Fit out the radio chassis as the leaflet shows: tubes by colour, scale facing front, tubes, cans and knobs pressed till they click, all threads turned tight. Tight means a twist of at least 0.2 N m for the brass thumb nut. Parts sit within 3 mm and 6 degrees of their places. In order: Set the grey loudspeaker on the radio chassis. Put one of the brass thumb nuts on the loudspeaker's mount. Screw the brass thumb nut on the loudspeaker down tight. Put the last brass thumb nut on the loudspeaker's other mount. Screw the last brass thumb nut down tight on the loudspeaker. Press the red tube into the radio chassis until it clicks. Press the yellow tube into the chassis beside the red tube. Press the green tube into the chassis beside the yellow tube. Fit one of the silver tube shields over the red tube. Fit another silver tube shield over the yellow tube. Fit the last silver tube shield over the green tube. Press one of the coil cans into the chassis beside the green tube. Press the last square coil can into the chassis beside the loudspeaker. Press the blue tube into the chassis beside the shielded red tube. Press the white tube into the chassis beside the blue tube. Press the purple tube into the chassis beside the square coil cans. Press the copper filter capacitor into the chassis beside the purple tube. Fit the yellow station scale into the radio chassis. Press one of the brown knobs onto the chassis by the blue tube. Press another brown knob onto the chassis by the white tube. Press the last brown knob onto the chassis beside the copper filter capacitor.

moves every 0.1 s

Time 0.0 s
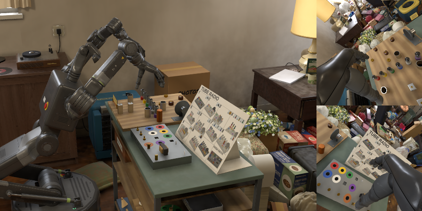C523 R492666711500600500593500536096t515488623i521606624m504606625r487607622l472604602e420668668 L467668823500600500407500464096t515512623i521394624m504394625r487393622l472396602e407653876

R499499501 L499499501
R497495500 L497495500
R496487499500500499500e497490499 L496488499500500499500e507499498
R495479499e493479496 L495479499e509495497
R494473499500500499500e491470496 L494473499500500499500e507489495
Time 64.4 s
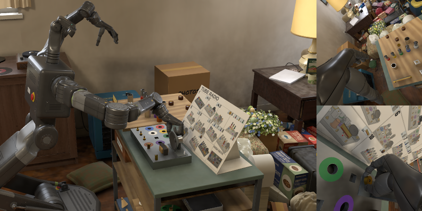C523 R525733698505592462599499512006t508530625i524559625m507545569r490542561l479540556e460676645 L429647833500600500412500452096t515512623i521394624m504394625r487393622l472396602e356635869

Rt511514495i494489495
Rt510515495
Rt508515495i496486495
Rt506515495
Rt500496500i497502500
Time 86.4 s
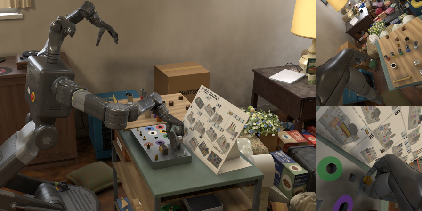C523 R525733697505592461599500512012t516528624i515565626m507545570r490542561l479540556e460676645 L429647833500600500412500452096t515512623i521394624m504394625r487393622l472396602e356635869

Rt497496500i503503499
Rt490500500i509500500
Rt485505500i514495500
Rt485508500i513492500
Rt493509500i506492500
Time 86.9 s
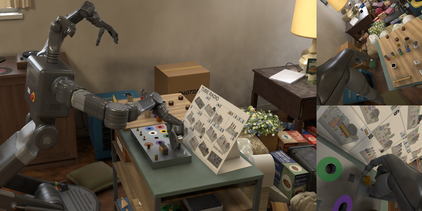C523 R525732697505592462599499511010t501528625i529562625m507545569r490542561l479540556e459676644 L429647833500600500412500452096t515512623i521394624m504394625r487393622l472396602e356635869

Rt503511499i498490498
Rt511514498i493487496
Rt512514498i492486495
Rt514509499i494489496
Ri494490496
Rt515510498
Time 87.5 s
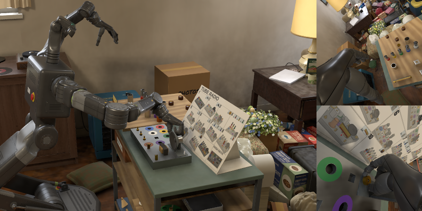C523 R525732698505592462599499511003t502534624i528557625m507545569r490542561l479540556e459676645 L429647833500600500412500452096t515512623i521394624m504394625r487393622l472396602e356635869

Rt515511497i494489495
Rt513512496i494488495
Rt513513495i494487494
Rt512514495i494486494
Rt511515495
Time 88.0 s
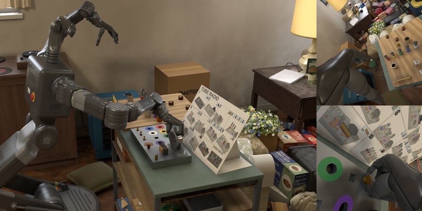C523 R525733698505592462599499512009t511530624i519563626m507545569r490542561l479540556e460676645 L429647833500600500412500452096t515512623i521394624m504394625r487393622l472396602e356635869

Ri499484495
Rt502497500i499502500
Rt501494500i500504500
Rt499494500i501504500
Rt493497500i507501500
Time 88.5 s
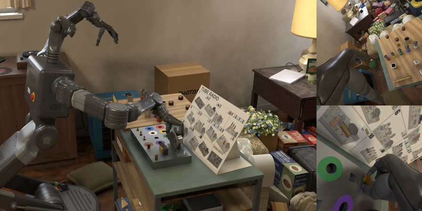C523 R525733697505592461599500511016t516525624i515567626m507545569r490542561l479540556e459676645 L429647833500600500412500452096t515512623i521394624m504394625r487393622l472396602e356635869

Rt487503500i513497500
Rt484507500i514493500
Rt490509500i509492499
Rt499510500i501491499
Rt509513499i495488497
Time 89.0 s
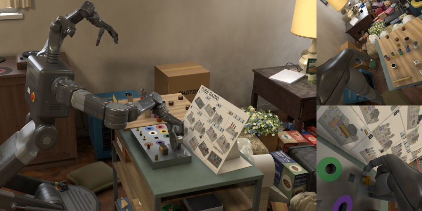C523 R525732697505592462599499511004t499533624i530558625m507545569r490542561l479540556e459676644 L429647833500600500412500452096t515512623i521394624m504394625r487393622l472396602e356635869

Rt512514498i492486496
Rt514509499i494489496
Ri494490496
Rt514509498i494489495
Rt514511497i493489495
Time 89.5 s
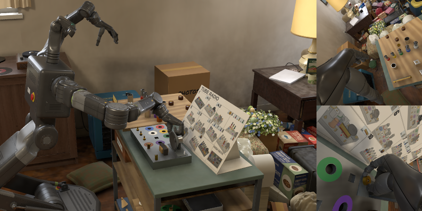C523 R525732698505592462599499512004t505533625i527558626m507545569r490542561l479540556e460676645 L429647833500600500412500452096t515512623i521394624m504394625r487393622l472396602e356635869

R498500500499500500500t513512496i493489495
Rt513513496
Rt513514495i495486494
R499499499i496485494
hold
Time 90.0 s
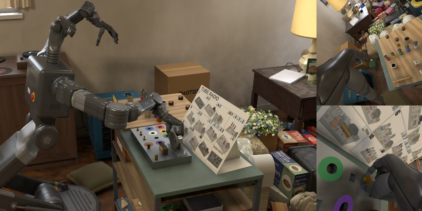C523 R525733698505592461599499512009t512530624i519563626m507545569r490542561l479540556e460676645 L429647833500600500412500452096t515512623i521394624m504394625r487393622l472396602e356635869

Rt503498500i497500500
Rt502494500i499503500
Rt501494500i500504500
Rt496496500i505502499
Rt489501500i511499500
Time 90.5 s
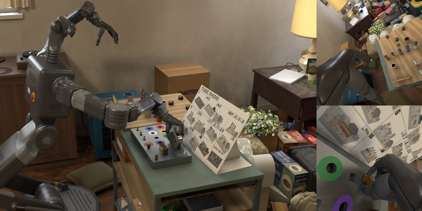C523 R525733697505592461599499511017t515524624i516567626m507545569r490542561l479540556e460676645 L429647833500600500412500452096t515512623i521394624m504394625r487393622l472396602e356635869

Rt484506500i514495500
Rt486508500i512492500
Rt495509500i505492499
Rt505512499i497489498
Rt512514498i493486496
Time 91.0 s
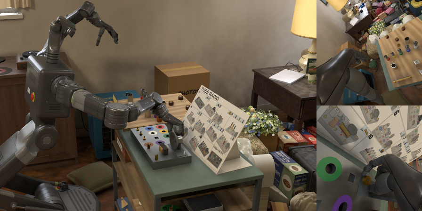C523 R525732697505592461599499511002t500534624i530557625m507545569r490542561l479540556e460676645 L429647833500600500412500452096t515512623i521394624m504394625r487393622l472396602e356635869

Rt514509499i493488496
hold
Ri493489496
Rt514510498i493489495
Rt514511497i492489495
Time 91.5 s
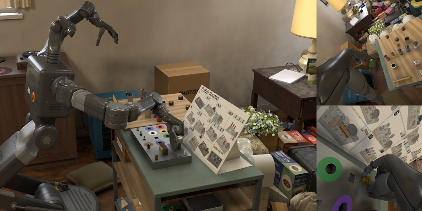C523 R525732697505592461599499512004t503532625i527558626m507545569r490542561l479540556e460676645 L429647833500600500412500452096t515512623i521394624m504394625r487393622l472396602e356635869

Rt515512495
Ri494487494
Rt512515495i495486494
Rt510515495
Rt504499500i496500499
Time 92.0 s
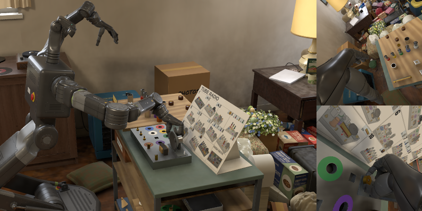C523 R525733697505592461599499512009t513530624i517563626m507545569r490542561l479540556e460676645 L429647833500600500412500452096t515512623i521394624m504394625r487393622l472396602e356635869

Rt502496500i498502500
Rt502494500i499504500
Rt498496500i502503500
Rt492499500i508500500
Rt486504500i514496500
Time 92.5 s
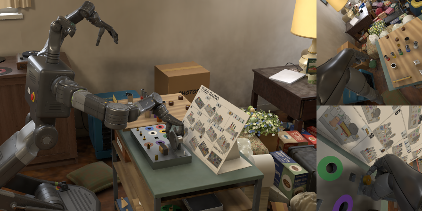C523 R525733697505592461599499512017t514525624i516568626m507545569r490542561l479540556e460676645 L429647833500600500412500452096t515512623i521394624m504394625r487393622l472396602e356635869

Rt485507500i514492500
Rt491508500i508492499
Rt501511500i500491499
Rt510514499i494488497
Rt512514498i492486495
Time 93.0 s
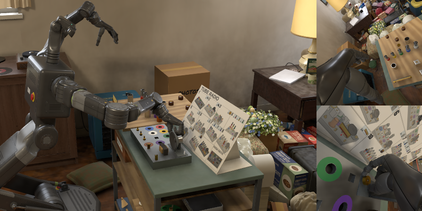C523 R525732697505592461599499511002t501535624i530557625m507545569r490542561l479540556e460676645 L429647833500600500412500452096t515512623i521394624m504394625r487393622l472396602e356635869

Rt514509499i494489496
Ri494489496
Rt514509498i493489495
Rt514510497
Rt515511496i493488494
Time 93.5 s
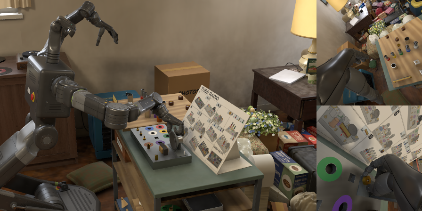C523 R525732697505592461599499512005t504532624i526559626m507545569r490542561l479540556e460676645 L429647833500600500412500452096t515512623i521394624m504394625r487393622l472396602e356635869

Rt515513496i493487495
Rt513514495
Rt511515495i496485494
Ri499484494
Rt504497500i498501499
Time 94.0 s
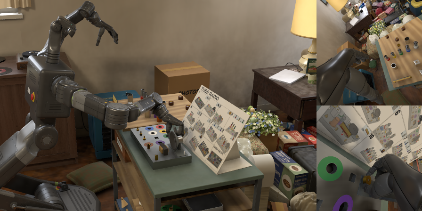C523 R525733697505592461599499512009t514530624i516564626m507545569r490542561l479540556e460676645 L429647833500600500412500452096t515512623i521394624m504394625r487393622l472396602e356635869

Rt502494500i499504499
Rt500494500i500504499
Rt494497500i505502500
Rt488502500i512498500
Rt485506500i515493500
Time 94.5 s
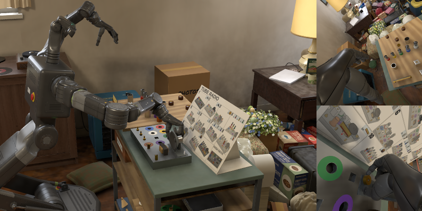C523 R525733697505592461599499512016t510525624i521567625m507545569r490542561l479540556e460676645 L429647833500600500412500452096t515512623i521394624m504394625r487393622l472396602e356635869

Rt489508500i511492500
Rt497510500i503491500
Rt506512499i495489498
Rt511514498i492486495
Rt513509499i493489496
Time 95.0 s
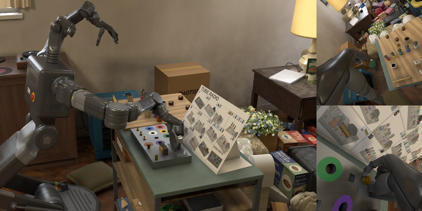C523 R525732697505592461599499511001t501535624i529557625m507545569r490542561l479540556e460676645 L429647833500600500412500452096t515512623i521394624m504394625r487393622l472396602e356635869

hold
Rt514509499i494489496
Rt514510498i493489495
Rt515511497
Rt515512496i493488494
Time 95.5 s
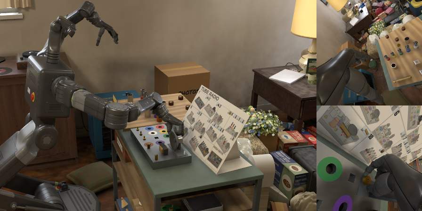C523 R525732698505592461599499512006t504532624i525560626m507545569r490542561l479540556e460676645 L429647833500600500412500452096t515512623i521394624m504394625r487393622l472396602e356635869

Rt514513495i494487494
Rt512515495
Ri498485495
Rt504498500i497500500
Rt503495500i498503500
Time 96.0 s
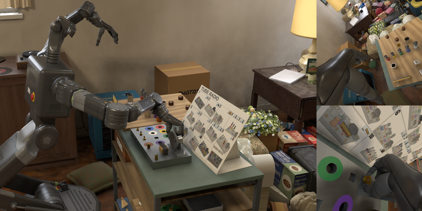C523 R525733697505592461599499512010t514530624i516564626m507545569r490542561l479540556e460676645 L429647833500600500412500452096t515512623i521394624m504394625r487393622l472396602e356635869

Rt502494500i499504500
Rt497496500i503502499
Rt490500500i509500500
Rt485505500i514495500
Rt486508500i513493500
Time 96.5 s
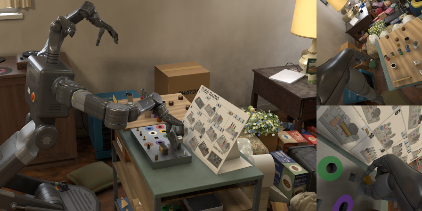C523 R525733697505592461599499511015t506526624i524566626m507545569r490542561l479540556e460676645 L429647833500600500412500452096t515512623i521394624m504394625r487393622l472396602e356635869

Rt494509500i507492499
Rt503511499i498490498
Rt511514498i493487496
Rt512513498i492486496
Rt513509499i494489496
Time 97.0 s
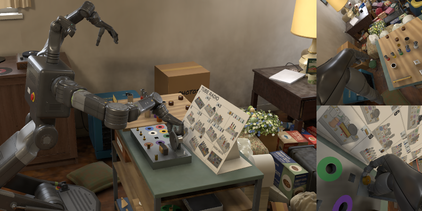C523 R525732697505592461599499511001t501535624i528557625m507545569r490542561l479540556e460676645 L429647833500600500412500452096t515512623i521394624m504394625r487393622l472396602e356635869

Rt514509499i494489496
Rt514509498i493489495
Rt515510497i493489495
Rt515512496i493488494
Ri494487494
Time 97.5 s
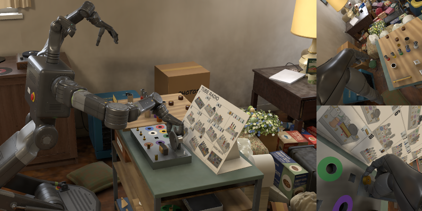C523 R525733697505592461599499512008t508530624i522562626m507545569r490542561l479540556e460676645 L429647833500600500412500452096t515512623i521394624m504394625r487393622l472396602e356635869

Rt512515495i495486494
Rt511515495i497485495
hold
Rt504510497i500489497
Rt501499499i499498498
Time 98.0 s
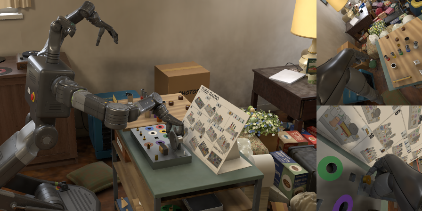C523 R525733697505592461599500512009t516530624i516564626m507545569r490542561l479540556e460676645 L429647833500600500412500452096t515512623i521394624m504394625r487393622l472396602e356635869

Rt501493500i499504499
hold
Rt500496500
Ri501501500
Rt498500500
Rt500500501i499500500
Ri499501500m500499503r500500502l500500501
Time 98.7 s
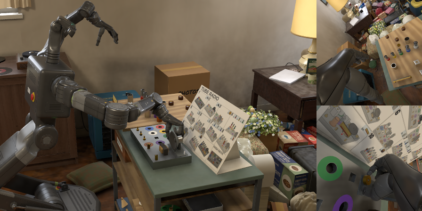C523 R525733697505592461599499512018t515524624i515568625m507545570r490542561l479540556e460676645 L429647833500600500412500452096t515512623i521394624m504394625r487393622l472396602e356635869

Rt500501500m499500502r500498504l500498503
Rm499500502
Rt500505500i500496500m500499503r500499503l500500503
Rm500499503
Rt500504500
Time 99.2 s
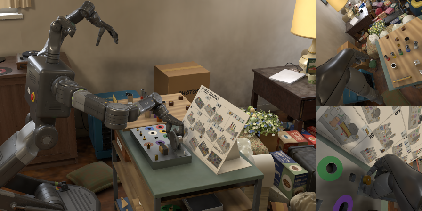C523 R525733697505592461599499512012t515528624i515566625m506544574r490540566l478539560e460676645 L429647833500600500412500452096t515512623i521394624m504394625r487393622l472396602e356635869

Rt500504500i500496500
Rt499500500i500501500
Rt500505499i501495499m500500499r500500499l501500499
Rt501510497i502490497m500500497r500500497l501500497
Rt501514496i502486496
Rm500500497r500500497l500500497
Rt501514496m500500497r500500497l500500498
Rm500500497l500500498
Rm500500497r499500497l501501498
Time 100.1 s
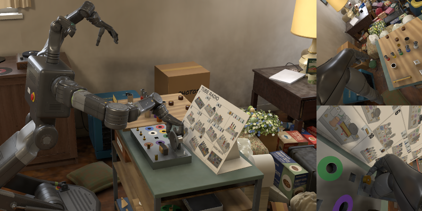C523 R525733697505592461599499511009t515530624i515564625m506544570r491540562l479540556e460676645 L429647833500600500412500452096t515512623i521394624m504394625r487393622l472396602e356635869

Rm500500497l501501498
Rm500500497r500500497l500501498
hold
Rm500500497r500501498l500500498
hold
hold
Rm500501499r500501499l500501499
hold
hold
Rr499501499
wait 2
Rt501508498i501493498m500500501r500499501l500500501
Rt500496500i500504500m500500502r501499502l500499502
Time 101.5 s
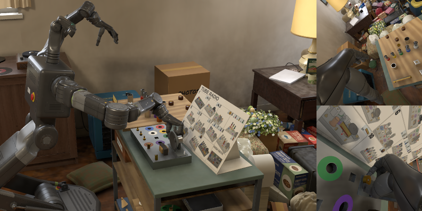C523 R525733697505592461599499511010t515530624i515564625m507545563r490542556l478542551e460676645 L429647833500600500412500452096t515512623i521394624m504394625r487393622l472396602e356635869

Rt498495500i501505500m500500503r501499503
Rt493497500i506503500m500500503l501499502
Rt488502500i512498500r500500502
Rt486506500i513494500m500500502r500500502l501500502
Rt491508500i509492500
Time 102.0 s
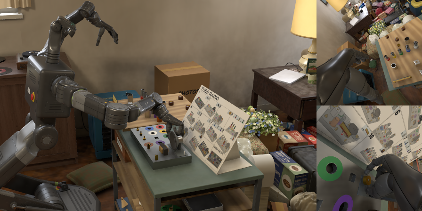C523 R525733697505592461599499512012t503528624i527565625m507545567r491541560l479540554e460676645 L429647833500600500412500452096t515512623i521394624m504394625r487393622l472396602e356635869

Rt500510500i502491499
Rt508513499i495488497m500500501r500500501
Rt512515498i493486496
Rt514510499i494490497l500500501
Ri494490496m500500501
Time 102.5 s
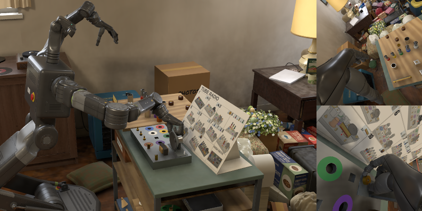C523 R525732697505592461599499511002t502535625i528558625m507545568r491541561l479540555e460676645 L429647833500600500412500452096t515512623i521394624m504394625r487393622l472396602e356635869

Rt514511497
Ri494489495r500500501
Rt513512496i494489495
Rt513514495i494488495
Rt513515495i495487495
